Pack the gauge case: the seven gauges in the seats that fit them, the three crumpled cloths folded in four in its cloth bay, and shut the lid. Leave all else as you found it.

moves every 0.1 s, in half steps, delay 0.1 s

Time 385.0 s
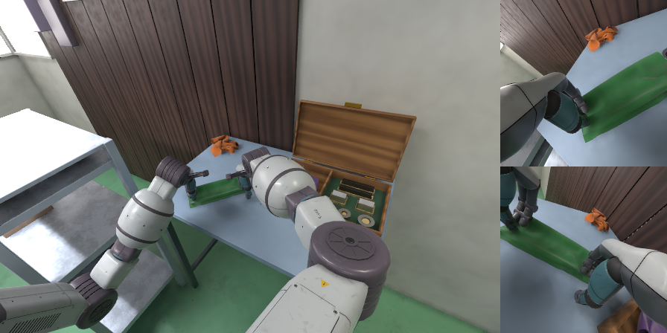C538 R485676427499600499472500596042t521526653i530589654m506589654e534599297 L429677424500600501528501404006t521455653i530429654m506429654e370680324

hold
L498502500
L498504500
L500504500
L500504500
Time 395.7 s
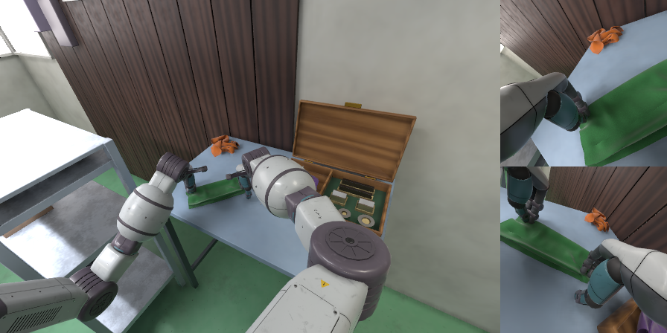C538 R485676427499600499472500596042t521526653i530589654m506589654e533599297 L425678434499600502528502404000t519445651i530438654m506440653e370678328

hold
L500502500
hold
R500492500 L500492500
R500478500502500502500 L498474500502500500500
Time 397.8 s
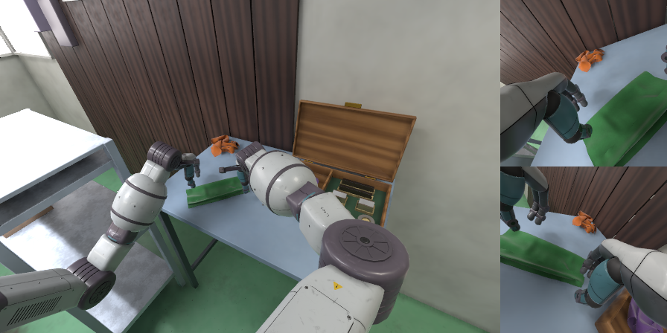C538 R485666426496600504491496599040t521527653i530588654m506588655e537594295 L431666439503600505497505400044t520474653i531410655m505411655e366674335

R495496497500520502500 L518488516501534494500t501499500
R498494498500520502500 L518490516501532494500m501501500
R498496498500520502500 L516492514501532496500
R496496499500520502500 L516490516501532494500t501499501i499501500
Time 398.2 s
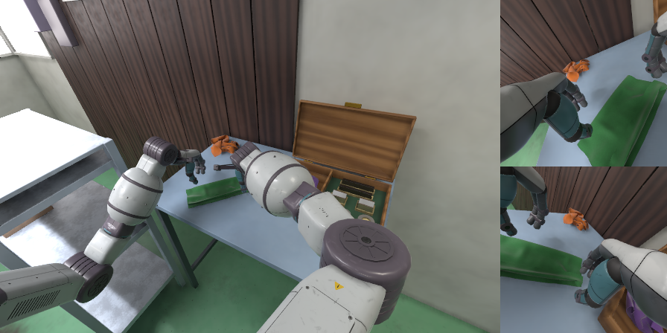C538 R484665426495600505503495600040t521528653i530588654m506588654e538595295 L434664442506600504477506403042t521474653i531411655m506411655e364672338

R498496498500520502500e498496502 L518490516501534494500
R498492498500520502500 L518488516499534494500
R498492498500520502500 L518490516499534496500t500499500
R496496499500520502500 L518490516501532496500
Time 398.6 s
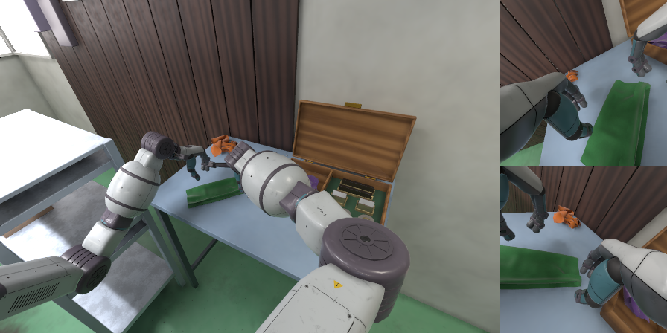C538 R483664426494600506518495598040t521528653i530588654m506588654e537594295 L438662445510599502455507411041t522473654i530412655m506411655e361668342

R498496498500520502500 L520490515501532494500
R496494499500520502500 L522492513499532494500
R496494499500520500500 L526496513499534496500
R496496499500522500500 L530500510500534498500
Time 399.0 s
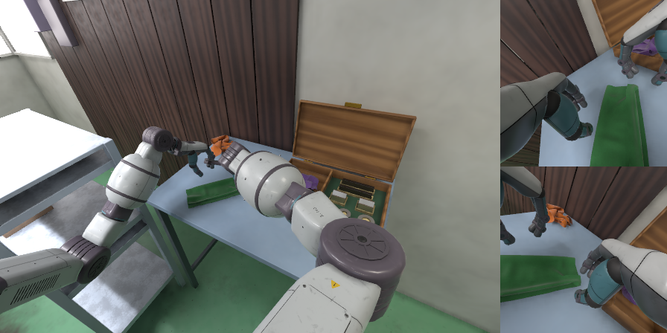C538 R483663425493599507534495594040t521528653i530588654m506588654e536595296 L443661448513599500433508426040t521472654i530412655m506411655e361663349

R498498500500522502500e491498509 L533504507498532498500
R498498500502520502500 L537504505498532498500
R496500503502520502500 L539506505498532498500
R494502503502520500500 L539506505498532498500
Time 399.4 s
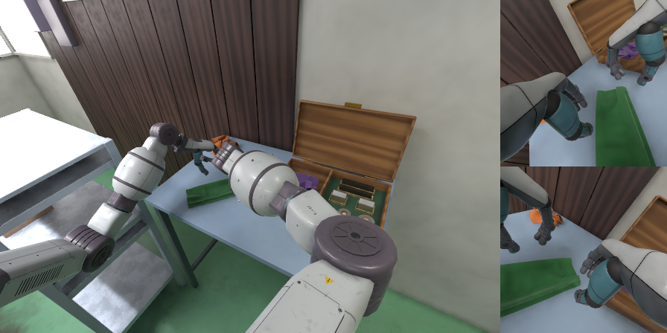C538 R482663425493599510548495588040t521528653i530588654m506588654e534596298 L450662449513599495418508444040t521472654i530412655m506411655e365657354

R495504505500520500500 L537506505498532500500
R495506507500520500500 L537504505498534500500
R497508506502520502500 L537506503498532500500
R495508507502520502500 L537506503498532498500
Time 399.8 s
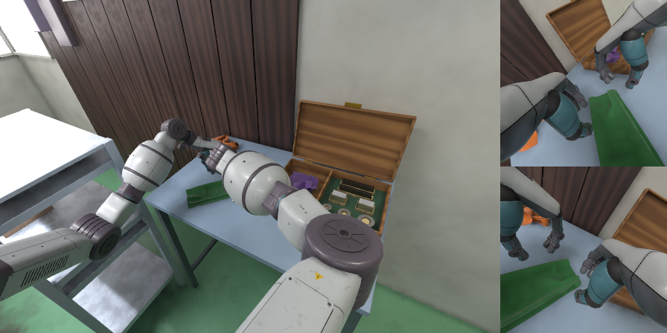C538 R481663427493599512560495580040t521528653i530588654m506588654e531598300 L458663450511599491407507464040t521472654i530412655m506411655e371650360

R495506505502520502500e480504517 L539506503498532498500
R495506507502520500500 L539504505498532500500
R495506507502520500500 L539506505496532501500
R493508505502520502500 L539506505498532500500
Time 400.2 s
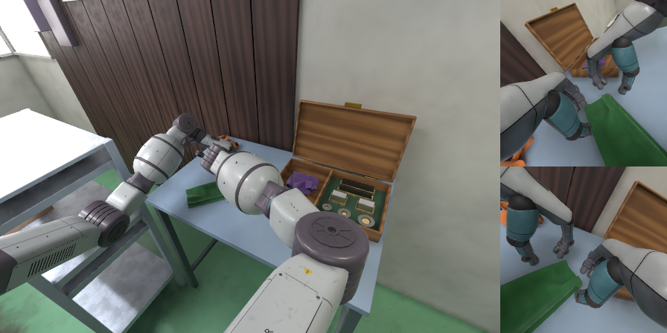C538 R480665428494599514571494570040t521528653i530588654m506588654e527599303 L466664450508599486401506487040t521472654i530412655m506411655e380641366

R495506507502520502500 L537504505498532500500
R497504505502518500500 L533504503498526500500
R496504503500512500500 L523502503500518500500
R498502500500506500500 L510502501500510500500
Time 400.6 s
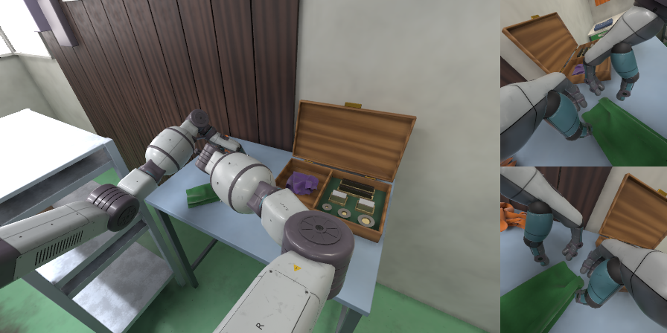C538 R479666429495599516579494562040t521528653i530588654m506588654e523601305 L471665451505598483400506504040t521472654i530412655m506411655e388632369

hold
hold
L500500500
Rt500501500i500499500m500499500 Lm500501500
R498506502502502500500t500503500 L500506500498498500500
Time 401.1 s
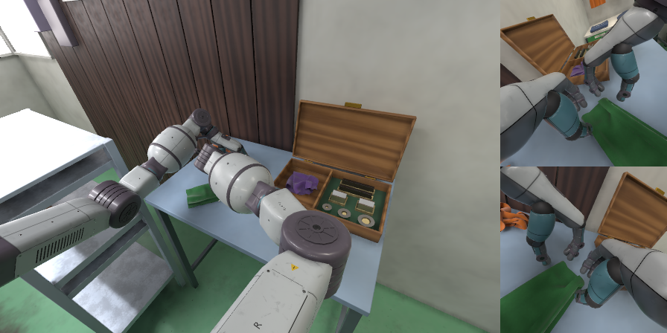C538 R479666429495599516579494560040t521528653i530588654m506588654e523601306 L472665451505598483400506507040t521472654i530412655m506411655e390629370

R495510505502506502500t500501500 L496512499498494500500
R491518507505508503500e487508508 L494520497494492501500
R489520510506510503500t500499500 L492524497492490499500
R491524507506510503500 L494524497492490499500
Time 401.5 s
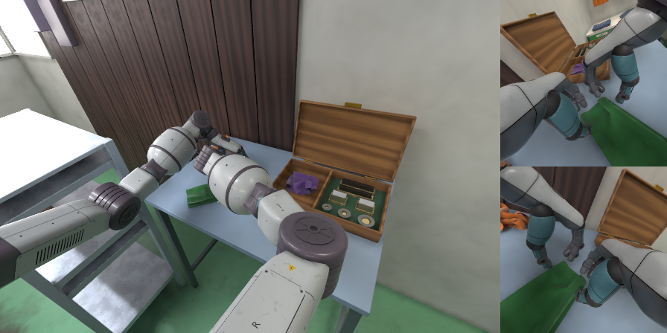C538 R478668430494598519582494557038t522529653i530587654m506587654e520603307 L471668450505598481400506503040t521472653i530412655m506412655e389631369

R491526505505510503500 L493528495494490501500
R493526505505508503500 L497526496496492501500
R495526505 L499526496
R499522504 L500520498
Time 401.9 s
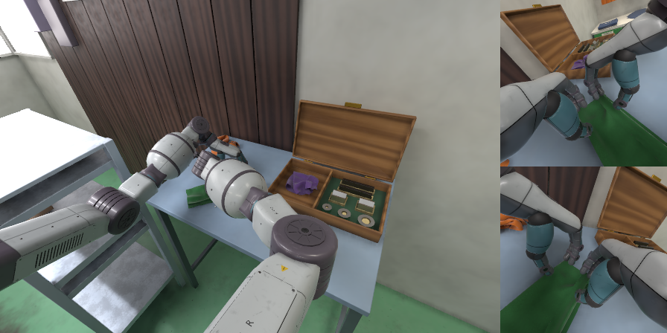C538 R476673432493597522585494552038t521529653i530587654m506587654e518606308 L470673449506597477400506497040t521472653i530412655m506412655e388634368

R500516502 L500516498
R500510500
L500504498
L500502500
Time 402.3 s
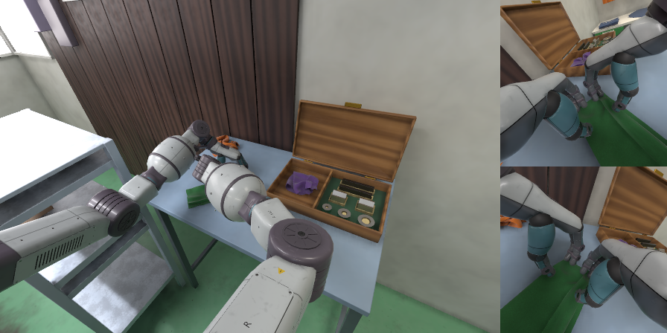C538 R476676432493597523586494551038t522529653i530587654m506587654e517608308 L471676449507597477400506496040t521472653i530412655m506412655e388635367

Rm500501501
hold
hold
R500504500 L500504500
R500506502 L500506500
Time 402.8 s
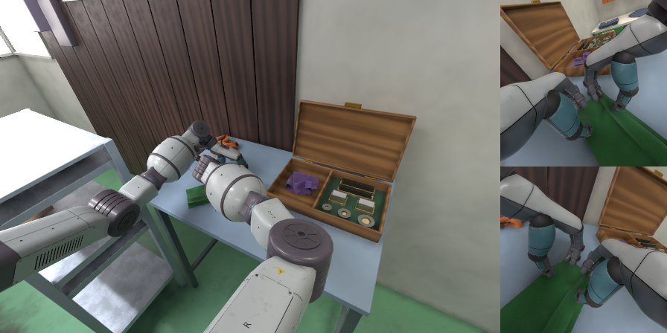C538 R476676432493597523586494551038t522529653i530587654m506587654e517608308 L471676449507597477400506496040t521472653i530412655m506412655e388635367

L500510500m500499500
L500508500
R500508500m500502501 L502508498
L502510498
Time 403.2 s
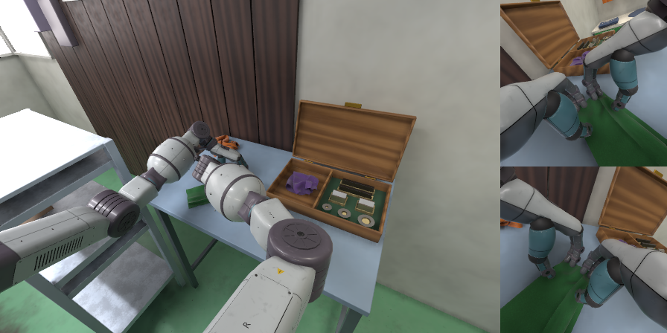C538 R476676432494597523586494551038t522529653i530587654m506587654e517609308 L470677449507597478400506496040t521472653i530412655m506412654e388636367

Rt500499500
R500508502 Lm500501500
Rt500499501
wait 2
Rt500498500
Rt500501500m499501501 Lt500499500i500503500m500501500
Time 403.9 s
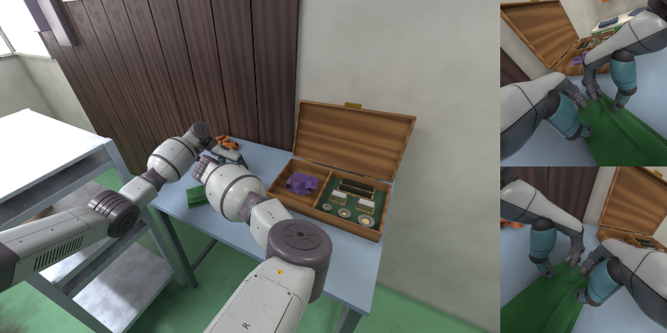C538 R476676432494597523586494551038t522529654i530587654m506588654e516609308 L471677448506597478400506497039t521472653i530412655m506413654e388636367

Rt500505500i500497501m500496501 Lt500495500i500507499m500504500
Ri500496500m500496500 Li500507499m500505500
Rt500505500i500495500m500495500 Lt500495500i500506500m500505500
Rt500505500i500494500m500495500 Lt500496500i500504500m500505500
Rt500505500 L500510502t500496500i500504500m500504500
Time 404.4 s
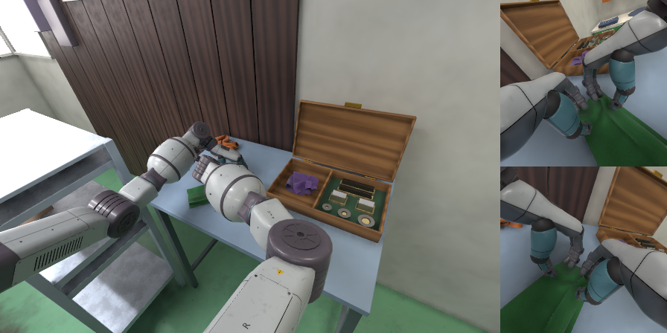C538 R476676432494597523585493551030t522533654i530584655m506584654e517609308 L471677448506597478400506497029t522467653i530419654m506417654e388636367

R500510502t499505500i500495500m500496501 Lt500496500i500506500m500504500
Rt499505500i500494500m500496501 Lt499496500m500504500
Rt500505500i500494500m500496501 Lt499496500i500505500m500504500
R500510500t500506500i500494500m500501500 Lt499495500i500506500m500504501
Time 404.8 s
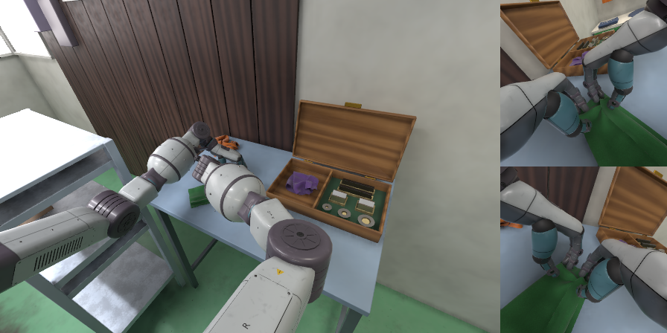C538 R476676432494597523585493552017t521540654i530576655m506579654e516609308 L471677448507597478400506497018t522462653i530426655m506422654e388636367

Rt500506500i500493500 Lt499495500i500506500m500504501
Rt500506499i500493499 Lt500495500i500506500m499501501
Rt500506499i500493499 L498512502t500495500i500507500m499498500
Rt500506500i500493500 Lt500495500i500507500
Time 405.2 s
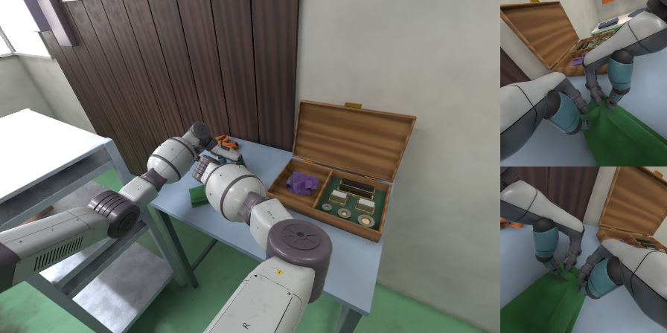C538 R476676432493597523585494552008t522546654i530569655m506579654e516609308 L471677448507597478400507497008t521457654i530432655m506425654e388636367

Rt500505500 Lt500495500i500507499
R502510502t500506500i500492499m499501501 Lt500494500
Rt500508497i499492497m499499500 Lt500493499
Rt502521493i498483494m500494499 Lt500494498i500506498
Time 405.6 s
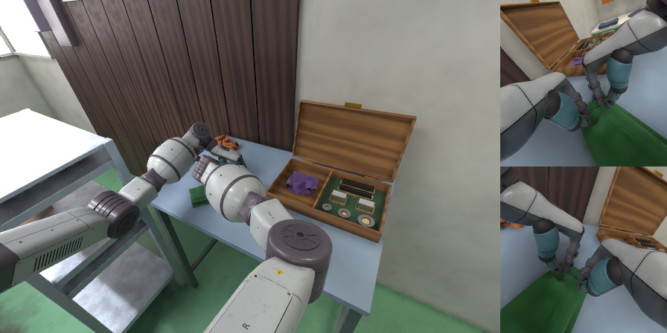C538 R476676432493597523585494552006t521547655i531567656m506580654e516609308 L471677448507597478400507497004t522454654i530436655m506424654e388636367

R500512502t504533486i498475490m500490497 Lt501481493i499515494m500505499
Rt505538482i498471487m500489496 Lt503469487i498523490m500509497
Rt506539482 Lt504463483i498527487m501510496
Rm500495498 L498510502
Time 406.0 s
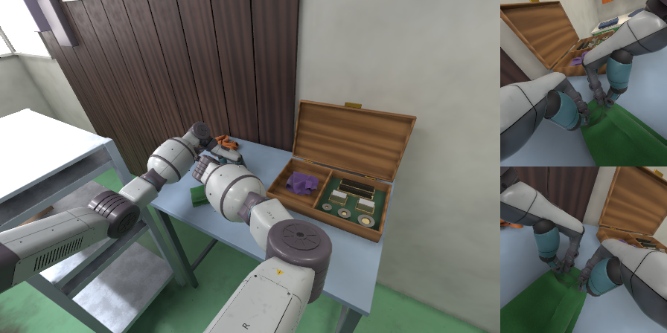C538 R476676432493597523586494551000t520548654i529565655m506572652e516609308 L471678448507597478400507497000t520449653i531437655m506427653e388636367

Lt506471486i497523489
hold
hold
L500512502
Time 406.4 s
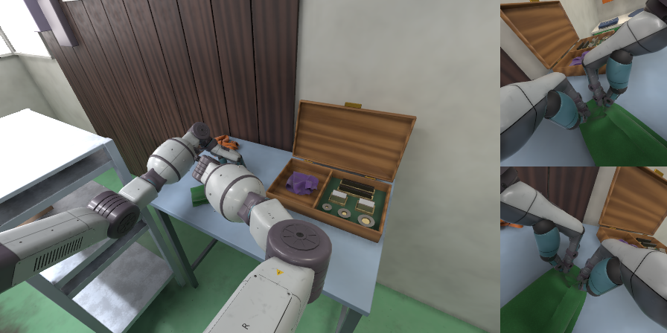C538 R475676432493597523586494551000t520550654i531565656m506571652e516609308 L471678448507597478400506496000t518445651i531440654m506427652e388636367

R502510502
hold
L501510504
hold
R502512502 L500512502
hold
R502510502
L501510504
hold
L500512502
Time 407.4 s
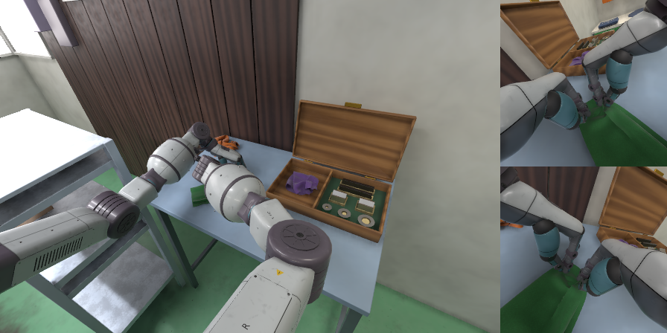C538 R476676432493597523586494551000t520550654i531565656m506571652e516609308 L471678448507597478400506496000t518445651i531440654m506427652e388636367

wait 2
R502504500500500498500 L499504504
R502494500 L499494506500500498500
R500482500501500496500 L499480506499500496500
R500470498501500494500 L497468506499500494500
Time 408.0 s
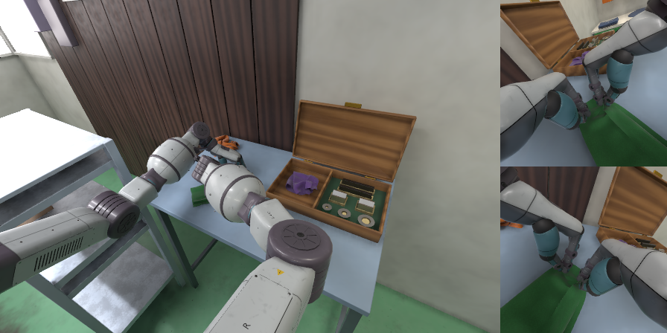C538 R476676432494597523585493551000t519551653i531565656m506570651e517609308 L471677448507597477400507497000t518445651i531440654m506428652e388637367

R495462495501500494500t508534484 L494460503501500494500
R494460497501500494500 L492460501501500494500
R494464497503500492500e499474508 L492464499501500492500
R492466499503500492500m501496499 L494464499503500492500
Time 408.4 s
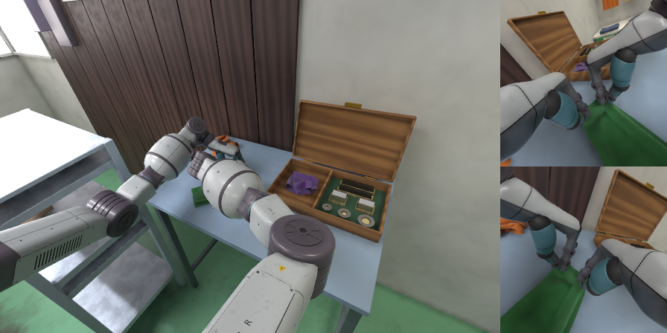C538 R475669432498597524585489551000t517553652i531564656m506570651e517606308 L470670449511597478401511497000t517445651i531440654m506428652e386636367

R492466499501500492500 L492466497503500492500
R492466497501500492500 L492464497501500492500
R494470497501500492500 L492470499501500492500
R495482497501500494500 L494478499
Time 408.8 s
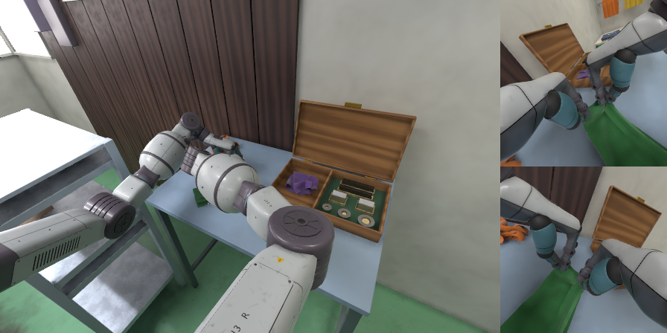C538 R474660431504596526584482551000t517553652i531564656m506570651e517600310 L468661449518596480402518497000t517445651i531440654m506428652e383638367

R498492500 L496492499500500498500
L500498500
hold
hold
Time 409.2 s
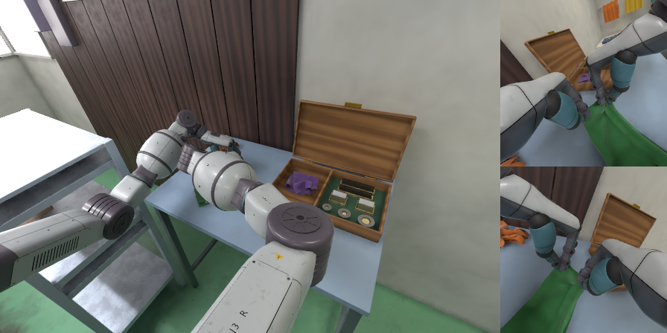C538 R473659431506596527584480551000t517553652i531564656m506570651e517600310 L468659449520596480402519497000t517445651i531440654m506428652e383638367

hold
hold
R494490497500500498500 L494490499502500498500
R487478496501498496500e501482504 L488478498501498496500
R481460495503496494500e501472506 L477462495501496494500
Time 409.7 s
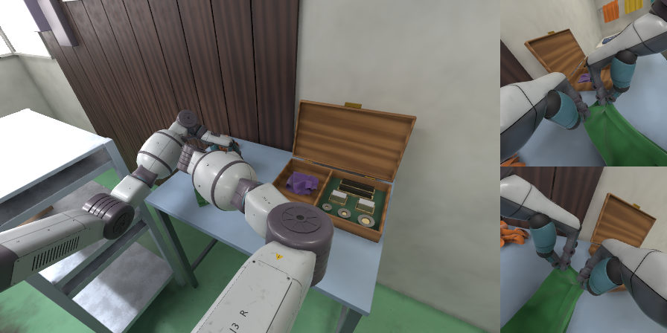C538 R473658431507596527584480551000t517553652i531564656m506570651e517600310 L468658449520596480402520497000t517445651i531440654m506428652e382638367

R475450493503494492500e501470506 L472450490503494492500
R473444492503494490500e497470508 L470446488503494490500
R475444491503494490500e499468506 L470448488503494490500
R482446490503492492500e506468501 L474448489503494490500
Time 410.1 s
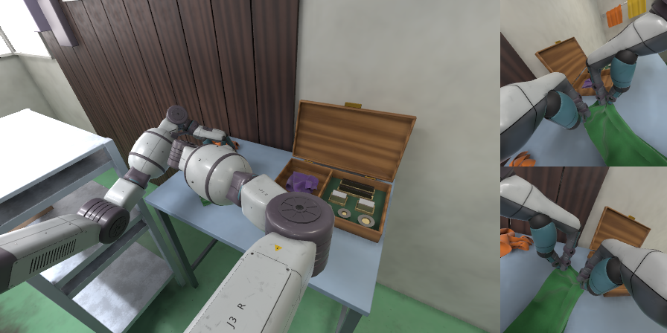C538 R468647429512595530580473554000t517553652i531564656m506570651e517592312 L462648447527595484404526493000t517445651i531440654m506428652e376643365

R490446487503490492500e514466496 L482448484503492490500
R501448480503488492500e528468486 L493448477503488492500
R509446477503484494500e539466476 L498448472501484494500
R516448473503482494500e548466469 L504448469501482494500
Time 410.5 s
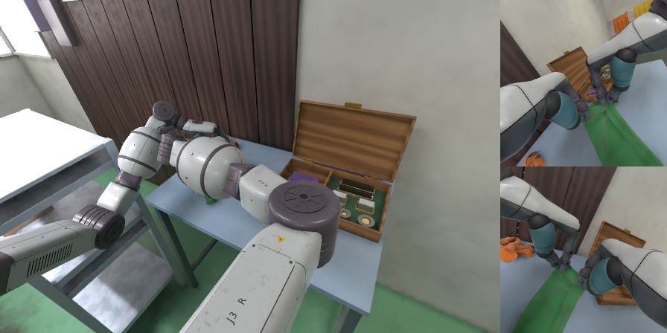C538 R467636427516593533573467559000t517553652i531564655m506570651e522585309 L459637444534593489406533487000t517445651i531440654m506428652e372648362

R520448473503480494500e550466465 L507448467503482494500
R524456470501480494500e551472461 L511456464503482494500
R528458472501482496500e552474456 L515458464503482494500
R534468467502482498500e556480452 L521470461501482496500
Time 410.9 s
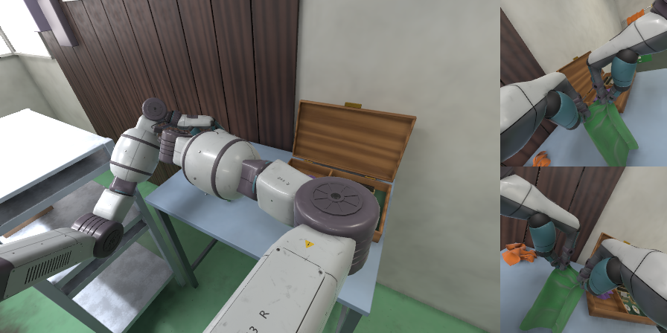C538 R470626422515592537564463567000t517553652i531564655m506570651e530580304 L461627438539592495410537477000t517445651i531440654m506428652e372652359

R539480464502484500500e559486445 L528478458500482498500
R545486463500484500500e560492439 L536486455500484498500
R547490463500484502500e558494435 L540488452500484500500
R549496461498482502500e557496431 L540496452500484500500
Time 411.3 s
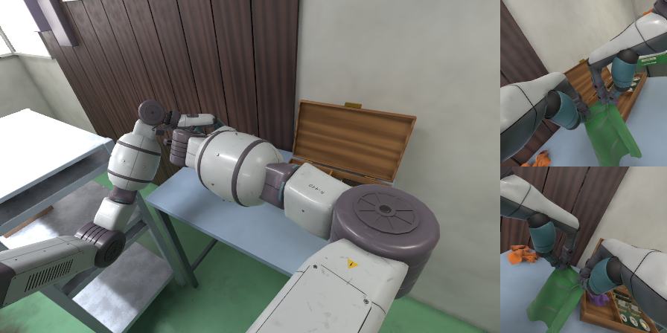C538 R479621414512591539554461575000t517553652i531564655m506570651e544576290 L468621429541591501415539464000t517445651i531441654m506428652e375658353

R549498459500482500500e555496430 L540496452500484500500
R549496459500484500500e553496428 L542496452500484500500
R547496461500484502500e549498429 L540496452500486500500
R540496468498488502500e538498440 L533496461500488500500
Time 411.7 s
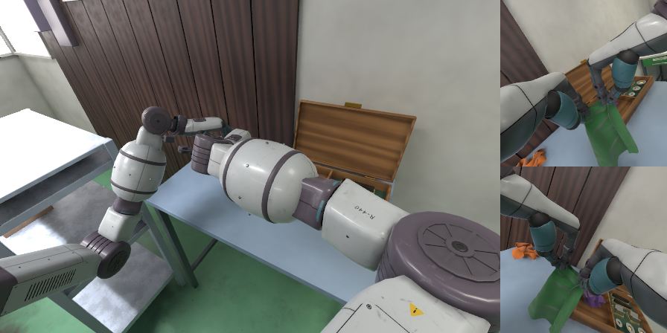C538 R489620406507591541545461580000t517554652i531564655m506570651e555575275 L476621419541591506420539455000t517445651i531441654m506428652e380662347

R531500477498490502500e526498456 L522498473500490500500
R515498490 L512498486
R504502497500498500500 L503502495
hold
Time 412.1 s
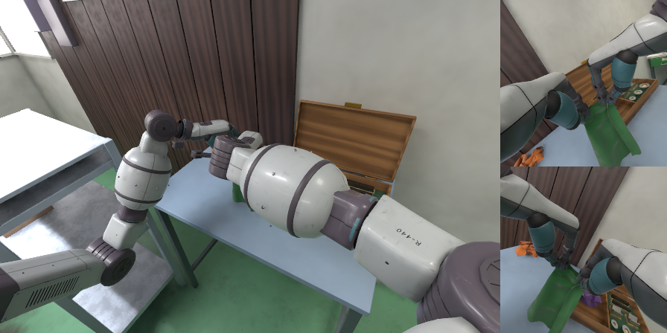C538 R494620401504591540540462583000t517554652i531564655m506570652e558575269 L480620414540591509423539450000t517445651i531441654m506428652e382664345

hold
R502500500
hold
hold
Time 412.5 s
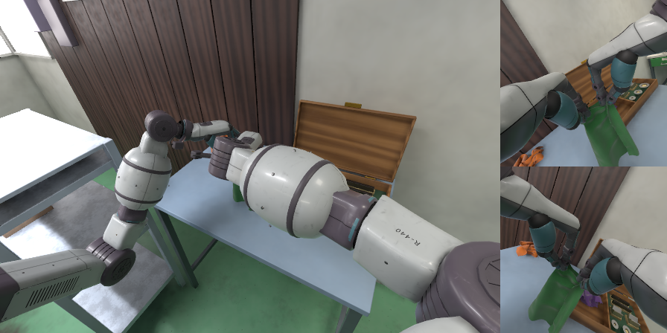C538 R494620402504591540540461583000t517554652i531564655m506570652e558575269 L480620414540591508423539450000t517445651i531441654m506428652e382664345

hold
hold
hold
hold
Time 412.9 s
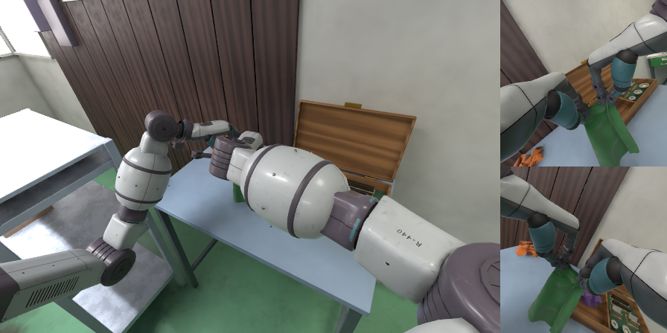C538 R494620402504591540540461583000t517554652i531564655m506570652e558575269 L480620414540591508422539450000t517445651i531441654m506428652e382664345

hold
hold
hold
hold
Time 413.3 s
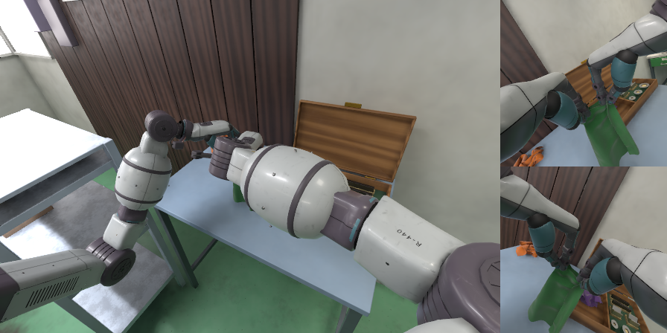C538 R494620402504591540540461583000t517554652i531564655m506570652e558575269 L480620414540591508422539450000t517445651i531441654m506428652e382664345

hold
R508496499 L508496499500498500500e497494506
R520492499500498500500 L520492497e494488515
R534486497500496500500 L532486496500496500500e493480521
